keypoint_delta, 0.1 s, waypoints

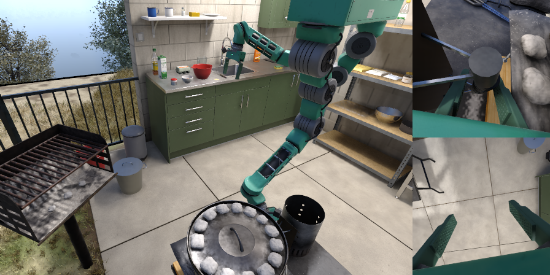R 160 398 1362, -16 98 -8, -58 -3 82, 104. L 297 843 551, 35 68 -64, -88 0 -48, 45. Base. Camera 953, 2 53 85, 100 -3 0

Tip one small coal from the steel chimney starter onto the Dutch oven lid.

R500500500 L500500500534499519464500480 B500500500
